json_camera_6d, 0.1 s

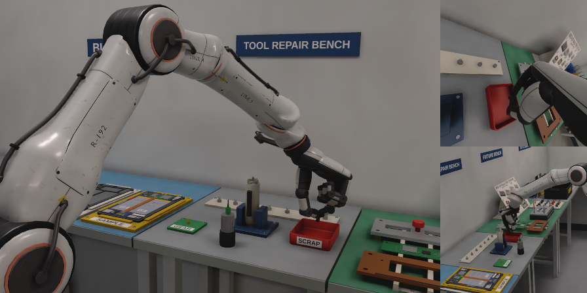R 251 180 1059, 2 100 8, 92 -5 39, 0, tips 24 52 155, 27 74 157, 9 64 92, -14 59 82, -31 59 74. Camera 422, 1 -98 -18
{"arm": {"position": [0.251, 0.180, 1.059], "rotation": [-0.394, -0.061, 0.917, 0.919, -0.053, 0.392], "gripper": 0.000, "thumb": [0.024, 0.052, 0.155], "index": [0.027, 0.074, 0.157], "middle": [0.009, 0.064, 0.092], "ring": [-0.014, 0.059, 0.082], "little": [-0.031, 0.059, 0.074]}}

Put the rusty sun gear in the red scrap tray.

{"arm": {"position": [0.250, 0.186, 1.060], "rotation": [-0.398, -0.075, 0.914, 0.917, -0.062, 0.394], "gripper": 0.000, "thumb": [0.025, 0.056, 0.153], "index": [0.028, 0.070, 0.155], "middle": [0.009, 0.064, 0.092], "ring": [-0.015, 0.060, 0.082], "little": [-0.030, 0.058, 0.074]}}
